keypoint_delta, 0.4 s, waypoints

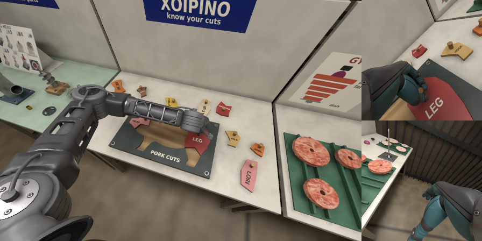R 420 397 -194, 1 98 20, 85 9 -52, 96, tips 15 -12 123, 21 106 124, 4 106 125, -13 107 122. L 100 601 355, -4 100 -3, -53 -5 -85, 10, tips 15 -32 125, 24 -55 125, 6 -60 126, -10 -43 56. Base. Head 43 55. Camera 644, 0 82 58, 100 0 0

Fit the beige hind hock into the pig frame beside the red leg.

R500500500 L499460495500504480544496540t500517500i500478500m500482499r500502507 B500500500
